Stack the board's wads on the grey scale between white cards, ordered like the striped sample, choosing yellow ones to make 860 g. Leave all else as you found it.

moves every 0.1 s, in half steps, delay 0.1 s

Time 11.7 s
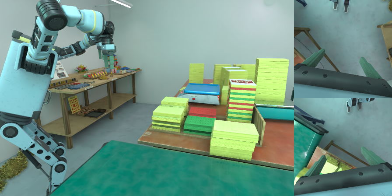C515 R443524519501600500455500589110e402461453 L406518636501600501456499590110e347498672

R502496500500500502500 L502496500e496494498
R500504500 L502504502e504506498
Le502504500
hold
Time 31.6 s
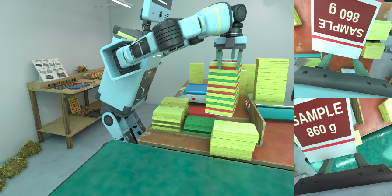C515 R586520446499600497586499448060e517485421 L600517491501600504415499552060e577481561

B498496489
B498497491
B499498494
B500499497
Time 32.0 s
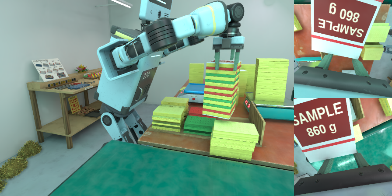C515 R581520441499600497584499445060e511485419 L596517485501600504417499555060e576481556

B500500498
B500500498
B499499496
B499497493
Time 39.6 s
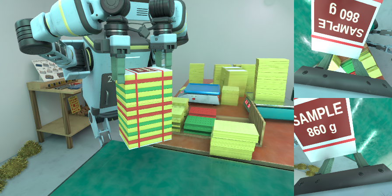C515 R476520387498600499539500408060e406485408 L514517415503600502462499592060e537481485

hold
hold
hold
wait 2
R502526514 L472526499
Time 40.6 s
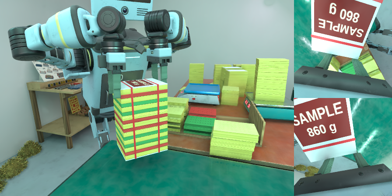C515 R472533389497600498538499407060e401491406 L510531416504600502462500593060e540486485

R490572518502504498500 L460574503
R494562516502504498500 L464562501
R500546514 L470548499
R508530512 L476532498498504504500
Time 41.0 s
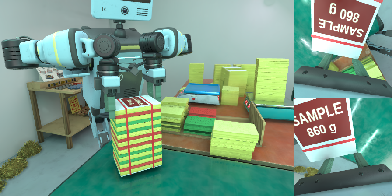C515 R467549390497600498536499407060e394499405 L506547418504600502463499593060e542494483

R512518510e502500500 L482520498
R514508510 L482508496
R510508506
R500508504502502498500 L486504498
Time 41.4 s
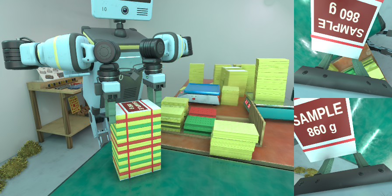C515 R467552391497600498536499407060e393500405 L506550418503600502464499593060e543497483

R494506500 L492504500
R486506496 L502504504
R482500494 L508498506
R486472496 L508470504
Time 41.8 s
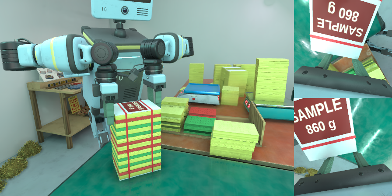C515 R465553390498600500535500406061e392501406 L506551418502600501465500594060e544497484

R502444496500498500505 L506444500500500500505
R530440487500490502500 L510440500500490500500
R561452473498480502504 L516454498500478500507
R581470466498476502500 L530470493500474498500
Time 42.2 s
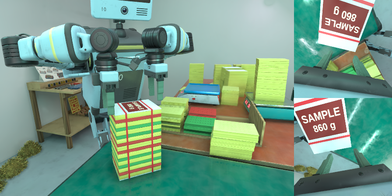C515 R469543388498600499540500409070e394497406 L508540419502600501460500592069e545492485

R587486466500476502504 L538486487500476498504
R589498468500478500500 L544496485500478500500
R589502468498480500503 L548502483500480500503
R587504470498482500500 L550506481502482498500
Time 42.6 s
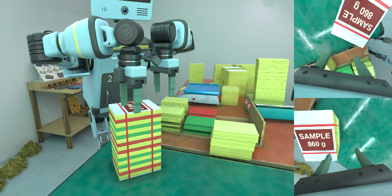C515 R485540381497600499554501416074e415495406 L515537416502600502446500584073e545490485

R579506474498484500500 L546508481502486498500
R546506483 L526506489500492500500
L508502496
hold
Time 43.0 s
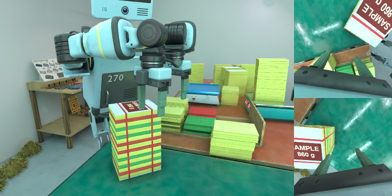C515 R501541376497600498563501422077e434496410 L525539413502600503437499578076e544492485

hold
hold
hold
R502500500
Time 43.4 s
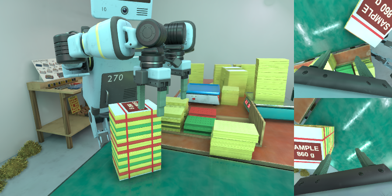C515 R501541376497600498563500422077e434496410 L524539413503600503437500578076e545492485

R502500500
hold
hold
B500500501
B501503507
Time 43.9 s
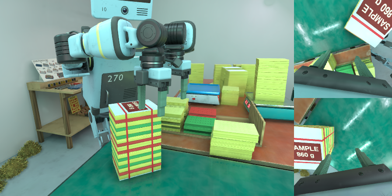C515 R501541376497600498563500422077e434496410 L524539413503600503437500578076e545492485

B504509517
B507516530
B509522542
B510527551
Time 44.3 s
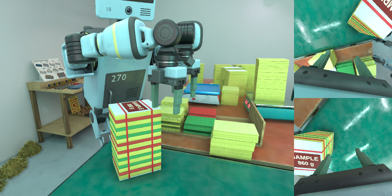C515 R516541381498600498568500427077e444496410 L537539419503600503432500573076e551492490

B511530558
B512533564
B513534567
B513535568
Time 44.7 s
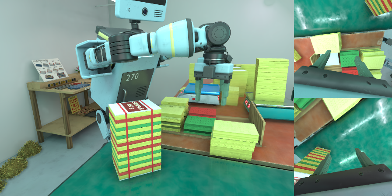C515 R557541400498600497580500440077e479496415 L571539441502600503420500560076e570492512

B512534566
B511532562
L496498500500500498500 B511528555
B509523545
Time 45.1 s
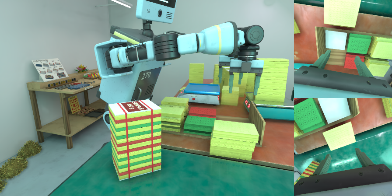C515 R597541428498600497590500457077e518496428 L602539472501600503409500542076e587492542

B507518535
B505512524
B502505511
hold
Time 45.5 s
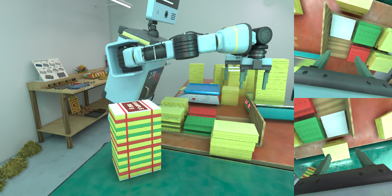C515 R614541445499600496594500466077e538496439 L615539488501600503406500534076e594492560

hold
hold
hold
hold
